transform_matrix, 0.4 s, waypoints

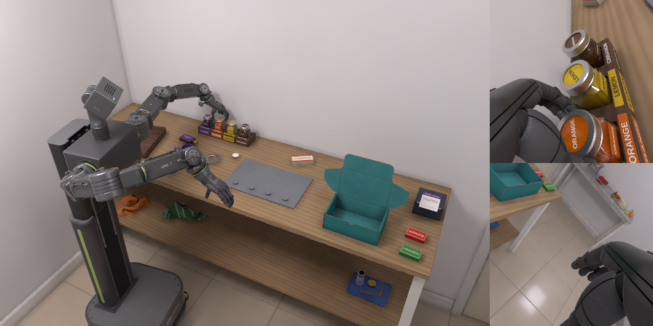R 575 -65 312, 0 0 -100, 100 0 0, 81, tips 13 -10 103, 18 89 104, 3 90 105, -11 90 102, -24 88 86. L 207 795 104, -1 -1 -100, -96 -27 1, 53, tips 13 -7 104, 19 -74 105, 5 -72 105, -9 -35 49, -18 -34 44. Base. Camera 1091 -1155 1348, -29 76 -59, 94 34 -2
right matrix: 0.000 1.000 -0.001 0.575 1.000 0.000 -0.002 -0.065 -0.002 -0.001 -1.000 0.312; gripper: 0.081; thumb: 0.013 -0.010 0.103; index: 0.018 0.089 0.104; middle: 0.003 0.090 0.105; ring: -0.011 0.090 0.102; little: -0.024 0.088 0.086
left matrix: 0.272 -0.962 -0.006 0.207 -0.962 -0.272 -0.007 0.795 0.005 0.007 -1.000 0.104; gripper: 0.053; thumb: 0.013 -0.007 0.104; index: 0.019 -0.074 0.105; middle: 0.005 -0.072 0.105; ring: -0.009 -0.035 0.049; little: -0.018 -0.034 0.044
base: 0.000 0.000 0.000

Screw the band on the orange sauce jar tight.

right matrix: 0.000 1.000 -0.002 0.575 1.000 0.000 -0.002 -0.065 -0.002 -0.002 -1.000 0.311
left matrix: 0.689 -0.725 -0.002 0.208 -0.725 -0.689 0.002 0.795 -0.002 0.000 -1.000 0.107; gripper: 0.046; thumb: 0.013 -0.011 0.104; index: 0.020 -0.071 0.105; middle: 0.005 -0.069 0.105; ring: -0.009 -0.033 0.056; little: -0.017 -0.033 0.050
